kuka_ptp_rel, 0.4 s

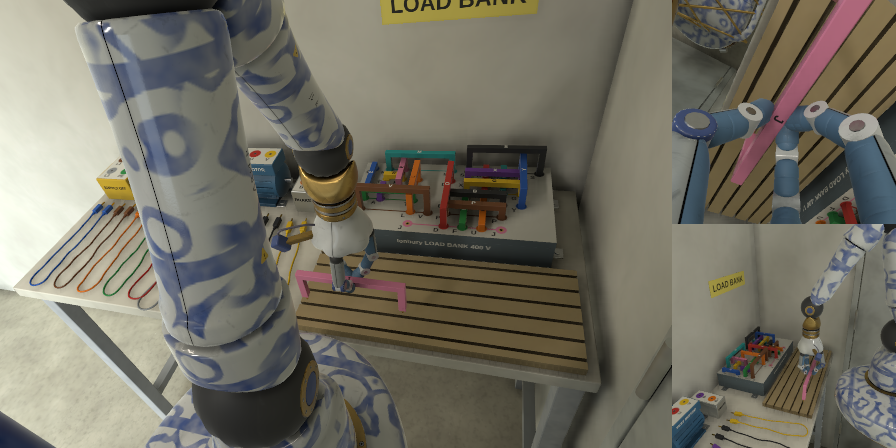R joints -3 8 -2 142 1 30 1, 336 7 99, 0 0 -100, 100 -2 0, 4, tips 0 -16 146, 6 5 142, -3 5 145. Torso joints 540. Base. Camera -96 -185 645, 68 31 -67, 27 -95 -17

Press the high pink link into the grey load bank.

PTP_REL {A1 8.06, A2 9.33, A3 -2.97, A4 -20.24, A5 1.40, A6 10.97, A7 -12.05}
GRIP(47.2)
